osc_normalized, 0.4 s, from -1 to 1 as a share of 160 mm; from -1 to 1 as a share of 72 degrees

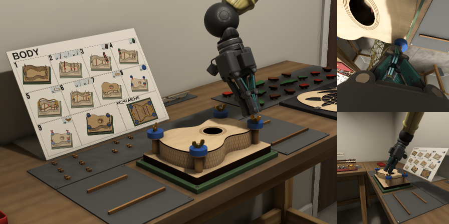R 496 -177 1009, -45 17 -88, -35 -94 0, 0. Base. Camera -67 938 1437, 56 -76 -33, -81 -58 -4

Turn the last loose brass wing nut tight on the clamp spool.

[-0.010, -0.027, 0.033, -0.043, -0.117, -0.001, 0.42, 0.000, 0.000, 0.000]
